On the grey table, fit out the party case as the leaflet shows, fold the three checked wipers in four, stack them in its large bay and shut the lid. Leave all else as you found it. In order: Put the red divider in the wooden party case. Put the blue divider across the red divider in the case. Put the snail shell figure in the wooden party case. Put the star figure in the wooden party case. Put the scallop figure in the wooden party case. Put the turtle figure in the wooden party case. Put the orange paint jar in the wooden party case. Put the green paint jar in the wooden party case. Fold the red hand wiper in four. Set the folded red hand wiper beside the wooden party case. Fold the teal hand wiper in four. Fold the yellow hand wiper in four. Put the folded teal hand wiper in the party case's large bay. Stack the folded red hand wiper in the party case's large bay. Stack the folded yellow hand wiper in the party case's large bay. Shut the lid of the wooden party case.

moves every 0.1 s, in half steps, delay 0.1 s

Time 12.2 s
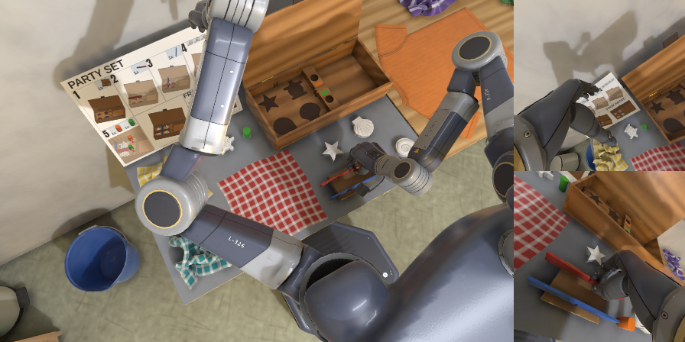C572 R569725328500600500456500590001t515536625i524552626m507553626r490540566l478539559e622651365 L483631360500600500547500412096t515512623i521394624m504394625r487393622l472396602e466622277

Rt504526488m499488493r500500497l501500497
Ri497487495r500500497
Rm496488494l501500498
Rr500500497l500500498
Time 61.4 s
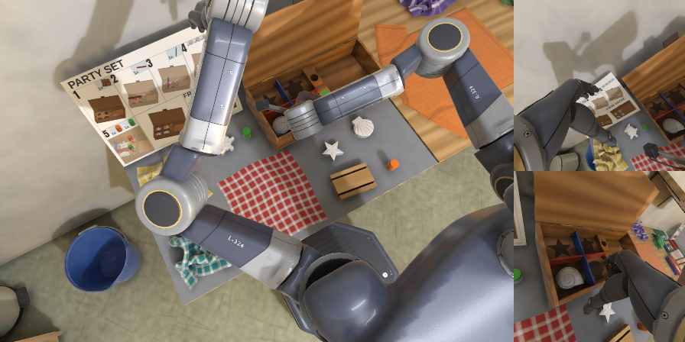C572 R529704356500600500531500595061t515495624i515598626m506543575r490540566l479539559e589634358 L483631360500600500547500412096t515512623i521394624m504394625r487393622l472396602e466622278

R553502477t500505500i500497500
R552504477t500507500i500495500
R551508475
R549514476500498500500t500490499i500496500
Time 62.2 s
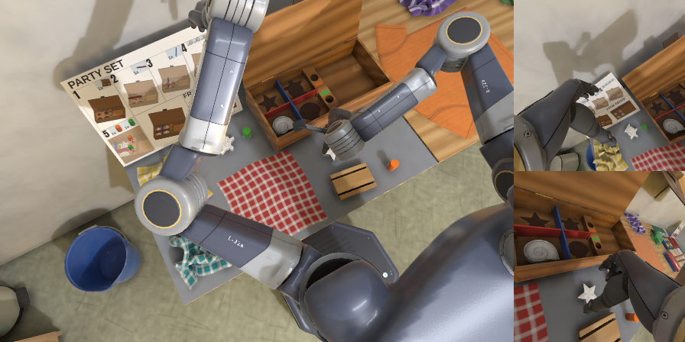C572 R549710346500600500527500596052t515498625i515587626m506543575r490540566l479539559e601635363 L483632360500600500547500412096t515512623i521394624m504394625r487393622l472396602e466622277

R524540488t500506499
R513542494t500509500i500496500m500500501r500500501l500500501
R505540496i500495500
R501532497t500505500i500499500
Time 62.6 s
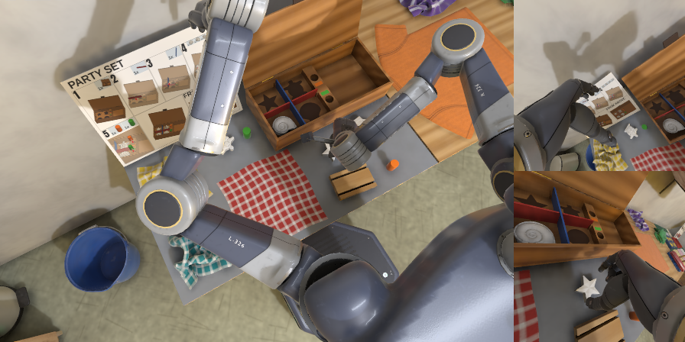C572 R553719345500600500525500597038t515509625i515581626m506543574r490540566l479539560e602640363 L483631360500600500547500412096t515512623i521394624m504394625r487393622l472396602e466623278

R501522497i500495500m500500499r500500499l500500499
R502510499i500498500m499500500r500500499l501500500
R502502499t500503500r499500500
Rt500504500m500500501r500500501
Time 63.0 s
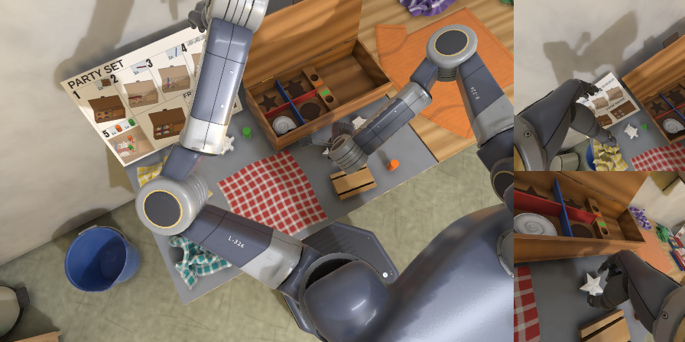C572 R553723344500600500525500597033t515512625i515577626m506543574r490540566l479539560e602644363 L483631360500600500547500412096t515512623i521394624m504394625r487393622l472396602e466623278

Rt500501500i500499500
Rt500505499i500493499m500500499r500500499l500500499
R502504499t500502500i499500500m500501500r500500499l500499500
R502512499t500501500i500502500r500501500
R501520497m500500501r500500501e492508496
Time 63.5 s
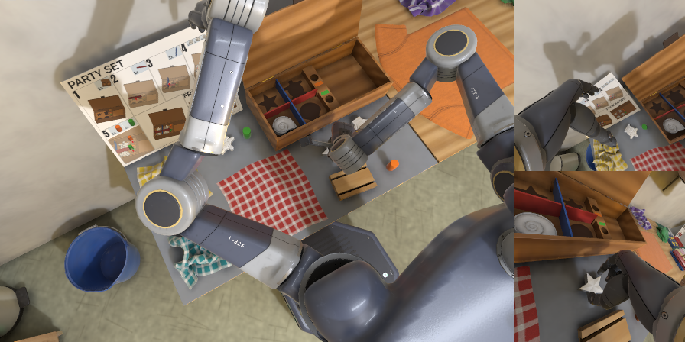C572 R554724345500600500525500597028t515517624i515575625m506544574r490540565l479539560e602644363 L483631360500600500547500412096t515512623i521394624m504394625r487393622l472396602e466623278

R501524497e492510496
R501522497l500501500e495510497
R501520497
R499514498
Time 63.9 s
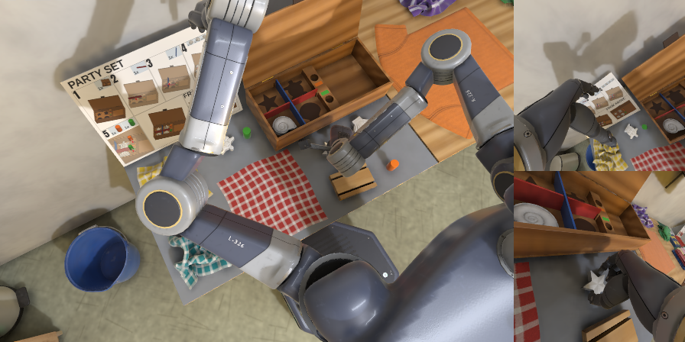C572 R554729344500600500526500597029t515516625i515577625m506543575r490540566l479539560e601646362 L483631360500600500547500412096t515512623i521394624m504394625r487393622l472396602e466623278

R501510497
R502506499
hold
hold
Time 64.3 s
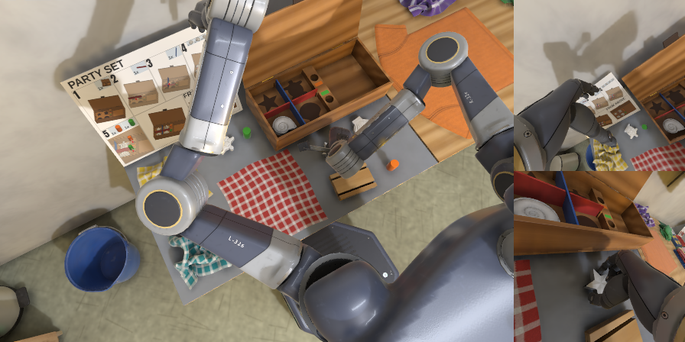C572 R553731344500600500525500597029t515516625i515577625m506543575r490540566l478539560e600648362 L483631360500600500547500412096t515512623i521394624m504394625r487393622l472396602e466623278

hold
Rt500505500i500495500
hold
Rt500505500i500495500
Rt500505500i500495500
Rt500505500i500495500
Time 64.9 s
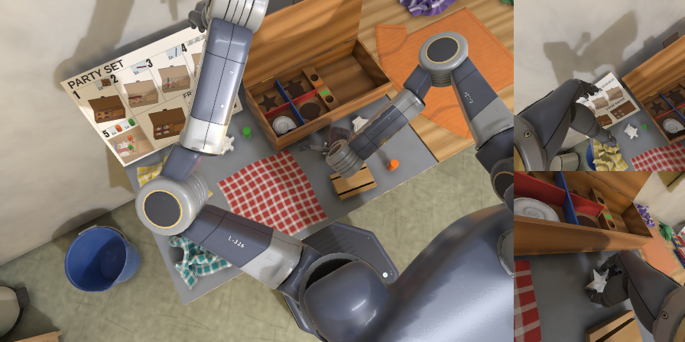C572 R553731344500600500525500597022t515521625i515573625m506543575r490540566l478539560e600648362 L483631360500600500547500412096t515512623i521394624m504394625r487393622l472396602e466623278

Rt500505500i500495500
Rt500501500i500499500
Rt500506498i500494498m500500499r500500499l500500499
Rt501511497i501488497m500500497r500500497l501500497
Rt501515496i502485496
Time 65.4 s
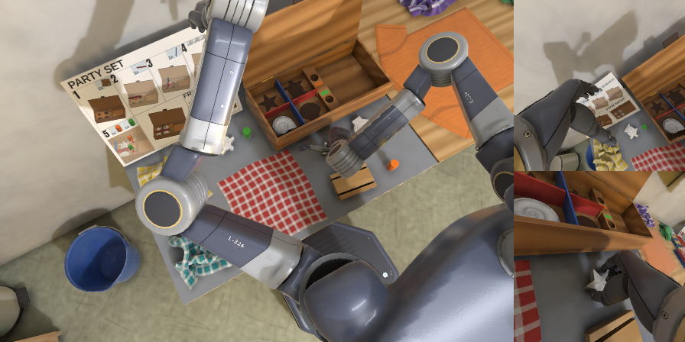C572 R553731344500600500525500597017t515524625i515569626m506543574r490540566l478539560e600648362 L483631360500600500547500412096t515512623i521394624m504394625r487393622l472396602e466623278

Rm500500497r500500497l501501497
Rm500500497r500500497l501500497
R501498497m500500497r500500497l500500498
Rm500500497r500500497l500500498
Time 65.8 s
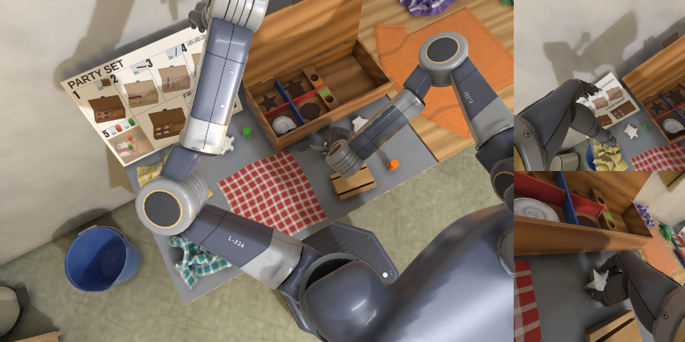C572 R553731344500600500525500597016t515525624i516568625m506543570r490540562l479540556e600648362 L483631360500600500547500412096t515512623i521394624m504394625r487393622l472396602e466623278

hold
R502490499m500500497r500501497l500501498
R502476499
R500458500m500500497r500501498l500501498
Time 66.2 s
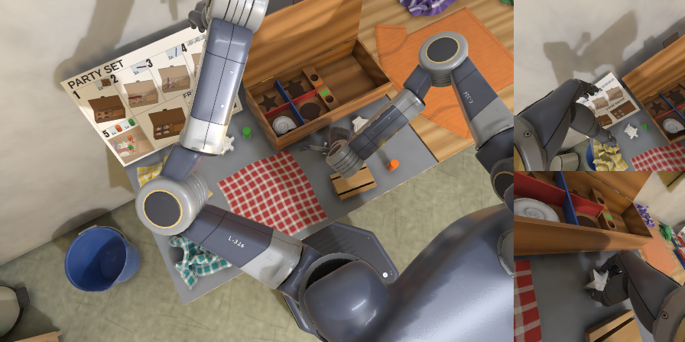C572 R553730344500600500525500597016t515525624i516568625m506544567r490540559l479540554e600647362 L483631360500600500547500412096t515512623i521394624m504394625r487393622l472396602e466623278

R499440503e511464507
R492434509m500501498r500501499l500501498e506456504
R481440514
R469450522
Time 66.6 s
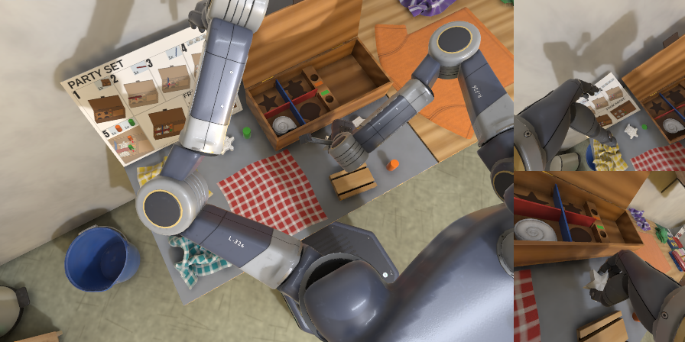C572 R552719345500600500525500597016t515525624i516568625m506544564r490541557l478541551e602640363 L483631360500600500547500412096t515512623i521394624m504394625r487393622l472396602e466622278

R458460532m500501499r499501499
R450466539
R448468540e481480493
R448474540e479482492
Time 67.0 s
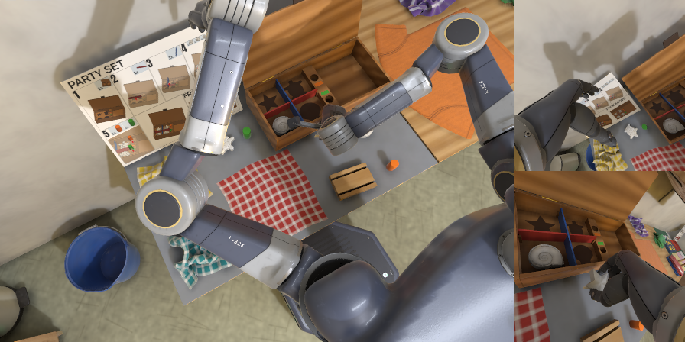C572 R544710352500600500526500597016t515525624i516568625m506545563r490542556l478542551e600636363 L483631360500600500547500412096t515512623i521394624m504394625r487393622l472396602e466622278

R446478542500504500500e474488490
R446486542500506500500
R445492545501508502500
R445498545501510502500
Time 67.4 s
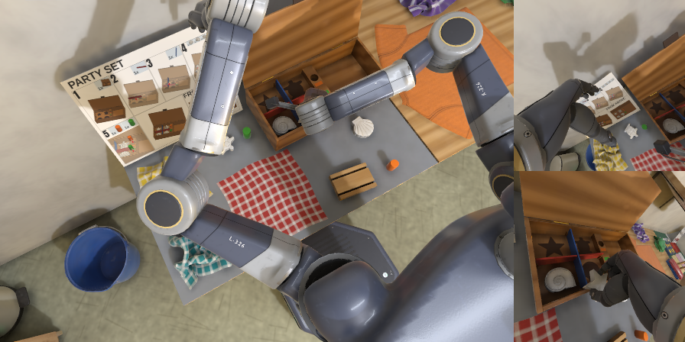C572 R532705361501600500528500596016t515525624i516568625m506545563r490542556l478542551e594633360 L483631360500600500547500412096t515512623i521394624m504394625r487393622l472396602e466623278

R445498545503510501500e455506479
R445500545502510499500
R446500547500510500500
R446500547501510502500
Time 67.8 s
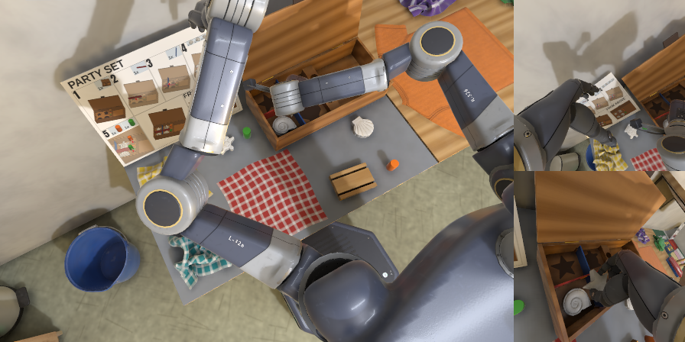C572 R519705372501600500535500594016t515525624i516568625m506545563r490542556l478542550e585635356 L483631360500600500547500412096t515512623i521394624m504394625r487393622l472396602e466623278

R446498547503510501500
R455508537503508501500
R469522527
R482530516501502502500
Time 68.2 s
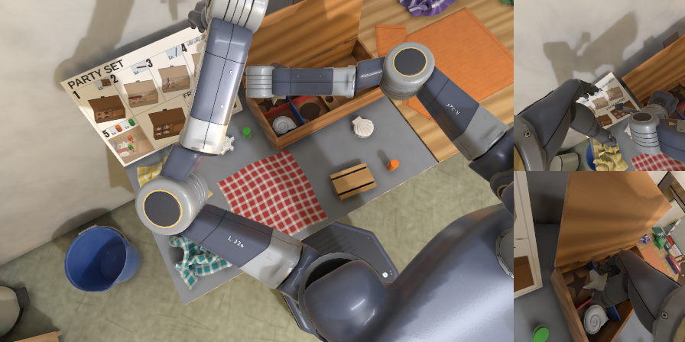C572 R507706381501600500541500591016t515525624i516568625m506545563r490542556l478542550e573640347 L482631360500600500547500412096t515512623i521394624m504394625r487393622l472396602e466623278

R492528509
R499518504
hold
R504500499
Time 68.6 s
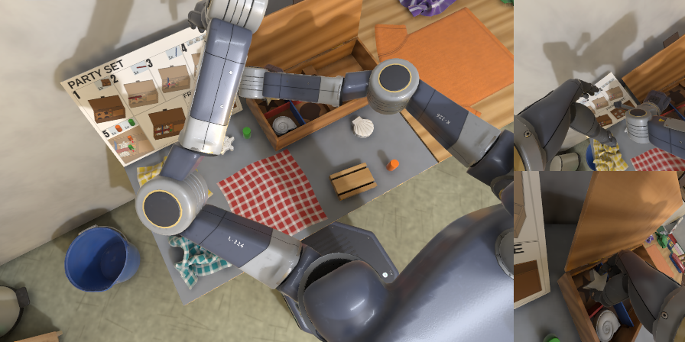C572 R504712384500600500542500591016t515525624i516568625m506545563r490542556l478542550e568644342 L482631360500600500547500412096t515512623i521394624m504394625r487393622l472396602e466623278

hold
hold
R503504497
R503510497
R504516499
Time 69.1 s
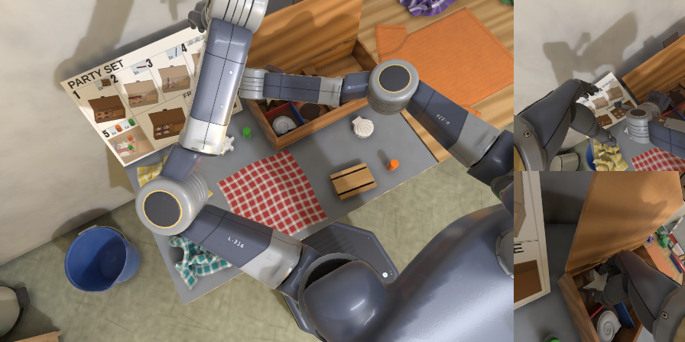C572 R504713384500600500542500591016t515525624i516568625m506545563r490542556l478542550e568645342 L482631360500600500547500412096t515512623i521394624m504394625r487393622l472396602e466623278

R504520499e493506490
R504524499
R504524499
R503522497
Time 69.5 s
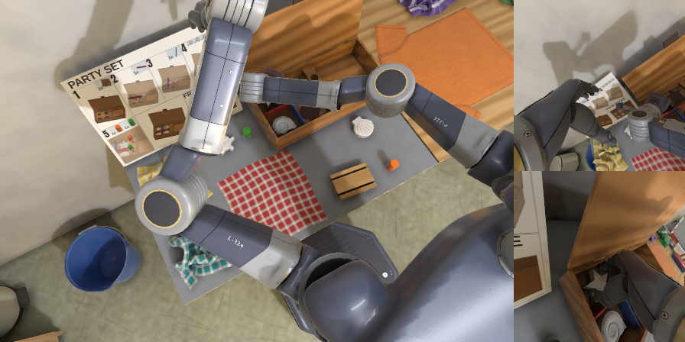C572 R504717384500600500542500591016t515525624i516568625m506545563r490542556l478542550e567646341 L482631360500600500547500412096t515512623i521394624m504394625r487393622l472396602e466622278

R503518497
R504514499
R504508499t502514497r500501500
hold
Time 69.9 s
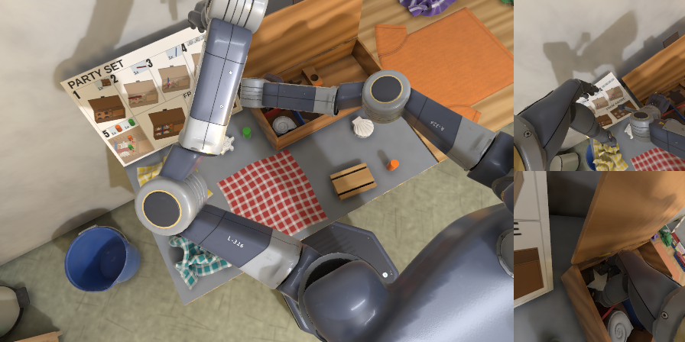C572 R504722384500600500542500591016t515525624i516568625m506545563r490542556l478542550e566649339 L482631360500600500547500412096t515512623i521394624m504394625r487393622l472396602e466622277

hold
Rt502510498i501489498
R504500499t500503499i500496499
Rt500499500i500501500
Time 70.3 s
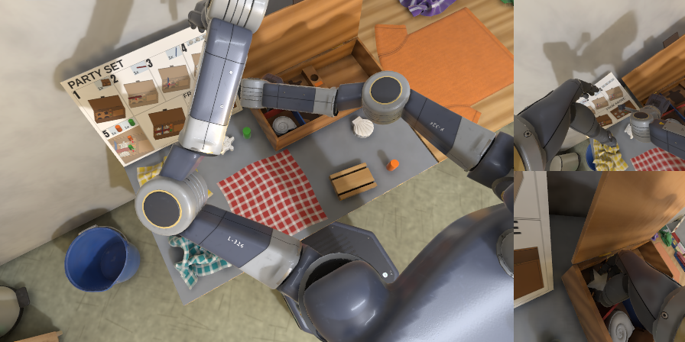C572 R504722384500600500542500591017t516525624i516568625m506545563r490543556l478542551e566650339 L482631360500600500547500412096t515512623i521394624m504394625r487393622l472396602e466622278

Rt499498500i500502500
Rt500497500i501503500
Ri500503500
Rt500498500i500502500m500500501r500499501l500500501
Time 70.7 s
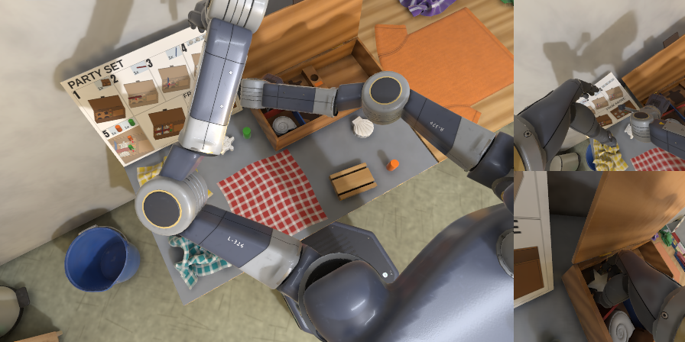C572 R504723384500600500542500591021t515522624i516571625m506545563r490543556l478542551e566650339 L482631360500600500547500412096t515512623i521394624m504394625r487393622l472396602e466622278

Rt500498500m500499505r500498504l500498504
Rm500498507r500499504l501497504
Ri499501500m500498508r500499503l500499504
Rm500500506r500498504l501500502
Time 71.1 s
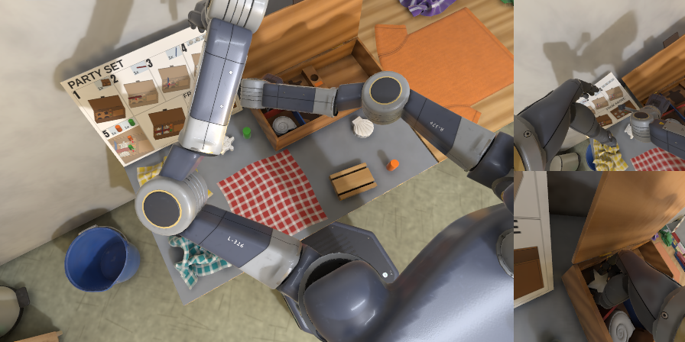C572 R504723384500600500542500591023t515520624i516573625m506544569r490542560l478539554e566650339 L482631360500600500547500412096t515512623i521394624m504394625r487393622l472396602e466622278

Rm500500504
Rr500499503l501500502
Rr500500502
Rr500500502l500500502
Rl500500502
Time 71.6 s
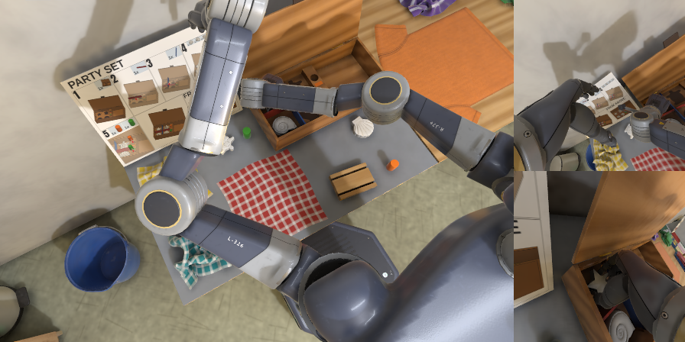C572 R504723384500600500542500591023t515520624i515574625m506543574r490540565l478540558e566650339 L482631360500600500547500412096t515512623i521394624m504394625r487393622l472396602e466622278

Rr500501501
hold
R506496498l500499501
hold
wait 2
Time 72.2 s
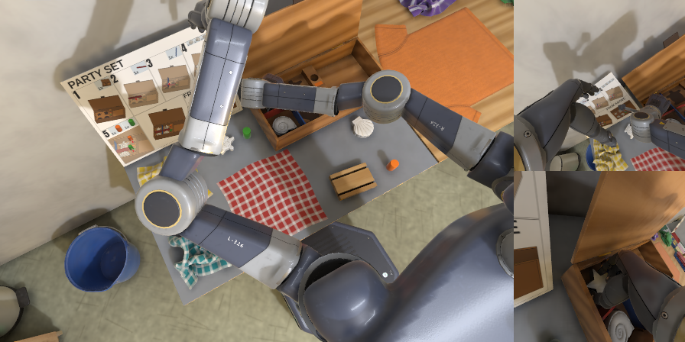C572 R504722384500600500542500591023t515520624i515574625m506543574r490540566l478539560e567649340 L482631360500600500547500412096t515512623i521394624m504394625r487393622l472396602e466622278

R504488499l501500500
R504478499
R504464499
R505456496t500499500i500501500
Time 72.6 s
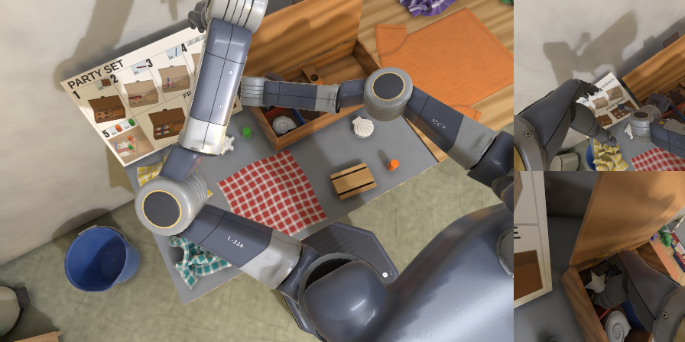C572 R504719384500600500542500591023t515520624i515574625m506543574r490540566l479539560e567648340 L482631360500600500547500412096t515512623i521394624m504394625r487393622l472396602e466622278

R511454494
R517458493t500497500i500503500
R525466488
R535472485t500496500i500503500
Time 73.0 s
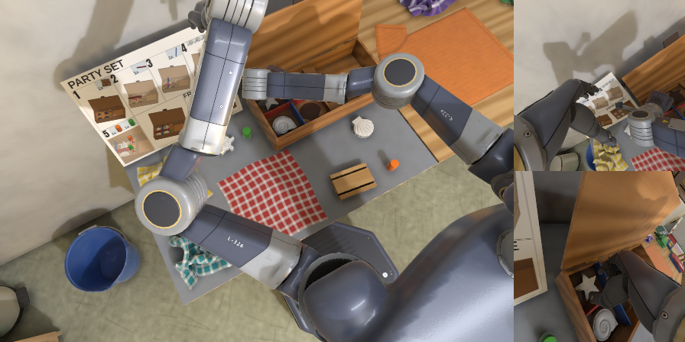C572 R507710382500600500542500591027t515518624i515576625m506543574r490540566l479539560e572642347 L482631360500600500547500412096t515512623i521394624m504394625r487393622l472396602e466622277

R537476484i500502500e530476528
R531480486i500502500
R524484488
R516490491t500499500
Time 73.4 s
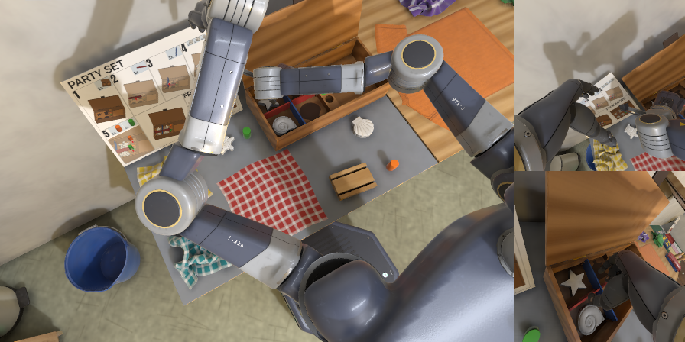C572 R513705379500600500542500591031t515515624i515579625m506543574r490540566l479539560e579637352 L483631360500600500547500412096t515512623i521394624m504394625r487393622l472396602e466622277

R511494494
R506496498
hold
hold
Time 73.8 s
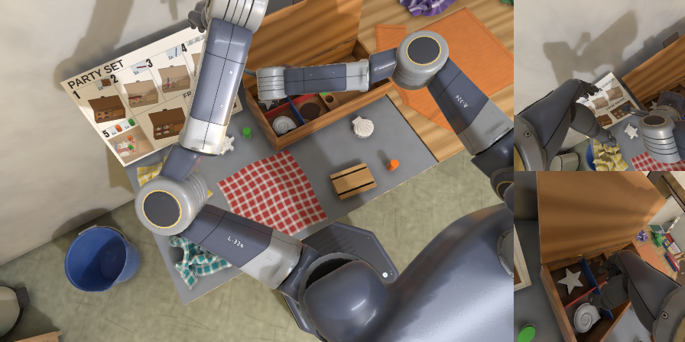C572 R514705379500600500542500591032t515514624i515579625m506543574r490540566l479539560e580637353 L482631360500600500547500412096t515512623i521394624m504394625r487393622l472396602e466622277

hold
hold
R501500497
R499500498
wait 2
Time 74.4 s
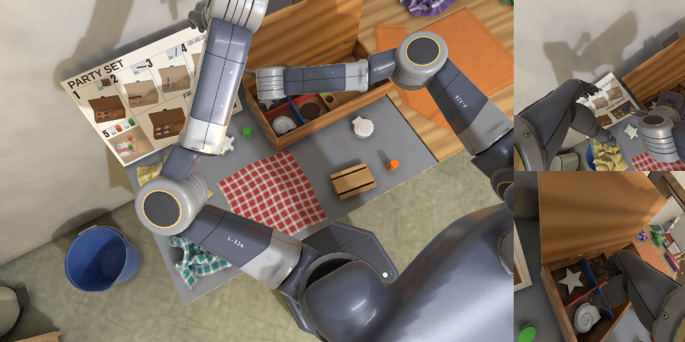C572 R514705379500600500542500591032t515514624i515579625m506543574r490540566l479539560e580637353 L483631360500600500547500412096t515512623i521394624m504394625r487393622l472396602e466622277

hold
R518498496500498500500t500499500i500501500
R536498493500496500500t500497500i500503500
R553500489500494500500
R567500485500494500500t500497500i500503500e556486530
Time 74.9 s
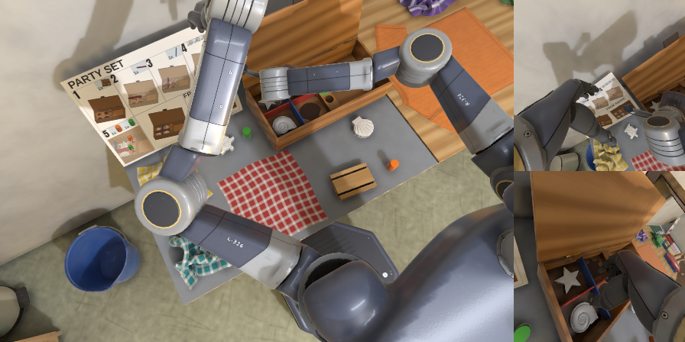C572 R517705378500600500541500591033t515513624i515580625m506543574r490540566l479539560e583636355 L482631360500600500547500412096t515512623i521394624m504394625r487393622l472396602e466622277

R572500483500492500500i500502500
R572498483500492500500t500497500i500503500
R570500484500492500500
R569500486500492500500t500497500i500503500
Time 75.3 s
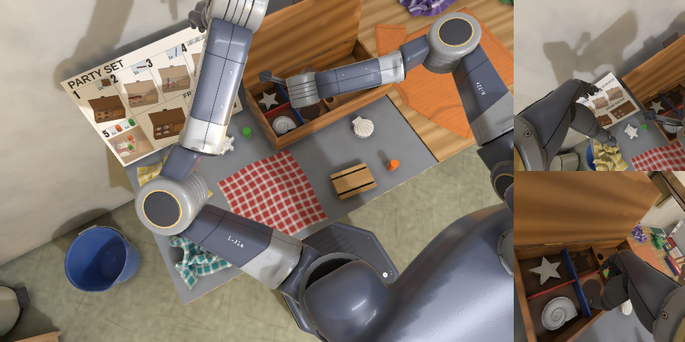C572 R532705375500600500536500593038t515510624i515583625m506543574r490540566l479539560e597633361 L483631360500600500547500412096t515512623i521394624m504394625r487393622l472396602e466622277

R571500486499492498500t500497500e561484514
R570498484499492498500t500497500i500503500
R570500484500492500500t500497500
R570500484500494500500t500497500i500504500
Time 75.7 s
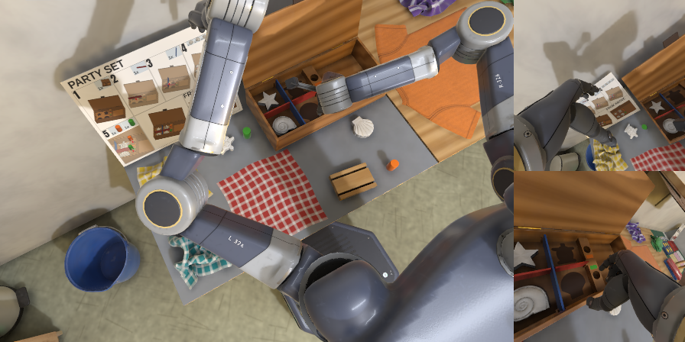C572 R549705372500600501529500596044t515506624i515587625m506543574r490540566l479539560e615630365 L483631360500600500547500412096t515512623i521394624m504394625r487393622l472396602e466623278

R570500484499494498500
R569500484499492498500t500497500i500503500e565484500
R568504483498492501500e561484495
R565512481500494500500
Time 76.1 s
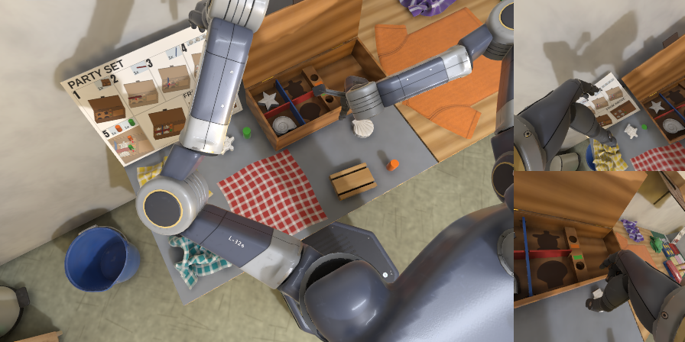C572 R562705369500600501524499597048t515504624i515590625m506543574r490540566l479539560e625628365 L483631360500600500547500412096t515512623i521394624m504394625r487393622l472396602e466622278

R563520482
R559530481
R551538484
R541544485e520518498
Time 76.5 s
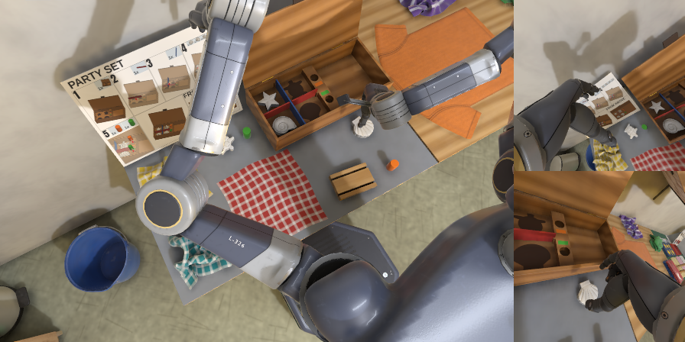C572 R576710365500600501522499598050t515503624i515591625m506543574r490540566l479539560e637629364 L483631360500600500547500412096t515512623i521394624m504394625r487393622l472396602e466622278

R526554490e507524502
R513562494e493536504
R503560497
R500552500500500500500
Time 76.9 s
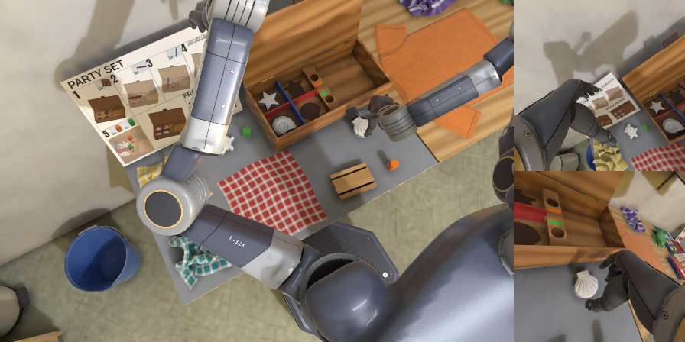C572 R582723363500600500522500598050t515502624i515591625m506543574r490540566l479539560e638637364 L483631360500600500547500412096t515512623i521394624m504394625r487393622l472396602e466623278

R499540498
R501526497
R502512499
hold
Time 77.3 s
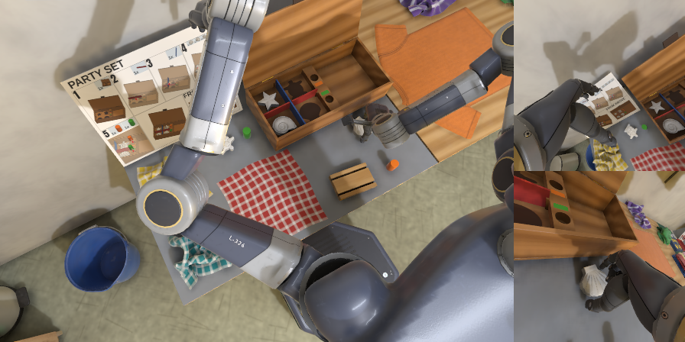C572 R582731363500600500522500598050t515502624i515591625m506543574r490540566l479539560e637642364 L483631360500600500547500412096t515512623i521394624m504394625r487393622l472396602e466623278

hold
hold
hold
R499498498
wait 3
Rt500505500i500495500
hold
Rt500505500i500495500
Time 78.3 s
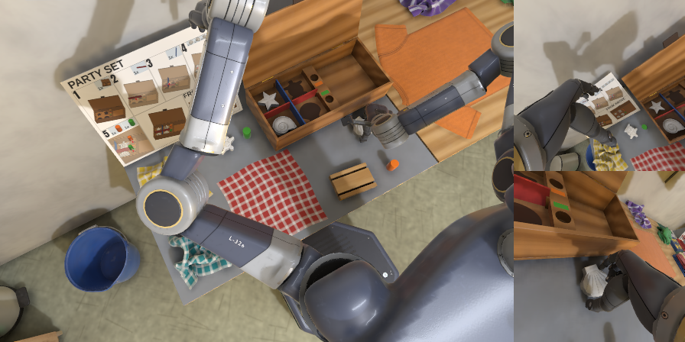C572 R582731363500600500522500598046t515505624i515588625m506543574r490540566l479539560e637642364 L483631360500600500547500412096t515512623i521394624m504394625r487393622l472396602e466623278

Rt500505500i500495500
Ri500495500
Rt500504500i500495500
Rt501504500
Rt501510500i501490500m500500497r500500497l500500498
Rt501515499i502486499l501500497
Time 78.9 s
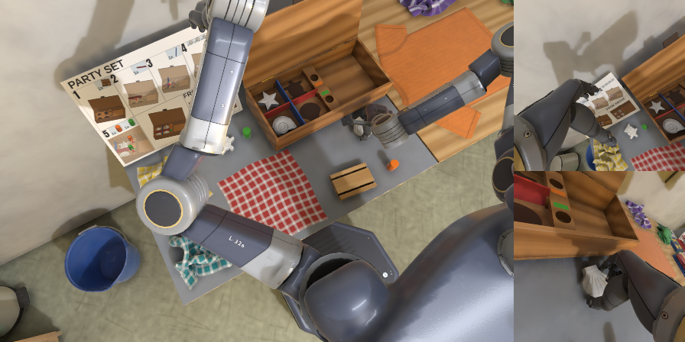C572 R582731363500600500522500598039t515509624i515584625m506543574r490540566l479539560e637642364 L483631360500600500547500412096t515512623i521394624m504394625r487393622l472396602e466623278

Rm500500497r500500497
Rt500516499i501485499m500500497r500500497l501501497
Rm500500497r500500497
Rt501515499m500500497r500500497l500500498
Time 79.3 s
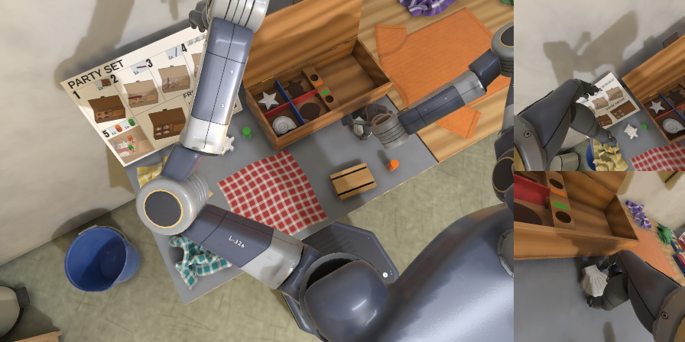C572 R582731363500600500522500598038t515510624i515583626m506543569r490540562l479539556e637642364 L483631360500600500547500412096t515512623i521394624m504394625r487393622l472396602e466623278

Rm500500497r500500497l500500498
hold
R499500498m500500497r500501497l500501498e508514498
Re528544489
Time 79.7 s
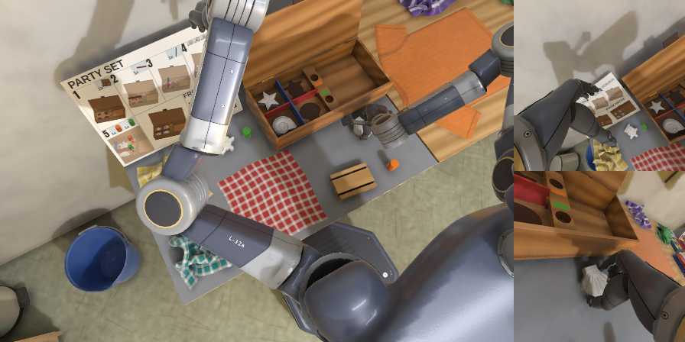C572 R582731363500600500522500598038t515510625i515583626m506543566r490540559l479540553e637642364 L483631360500600500547500412096t515512623i521394624m504394625r487393622l472396602e466623278

Re544568480
Rm500501499r500501499l500501499e546578473
Re542580466
Re536580461
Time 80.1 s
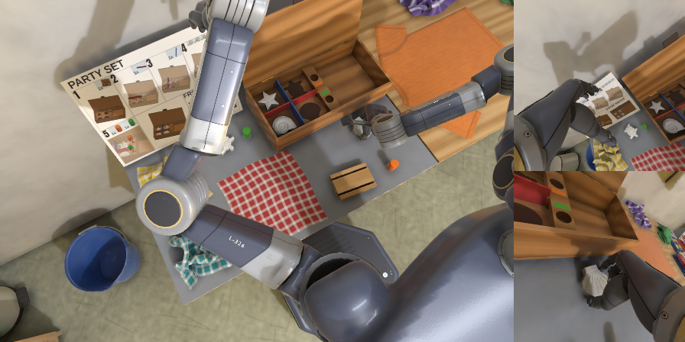C572 R581731363500600500522500598038t515510625i515583626m506544563r490542556l478541551e647658359 L483631360500600500547500412096t515512623i521394624m504394625r487393622l472396602e466622278

Rm500501499r499501499l500501499e530578457
Re525578452
Re519576448
Re513572443
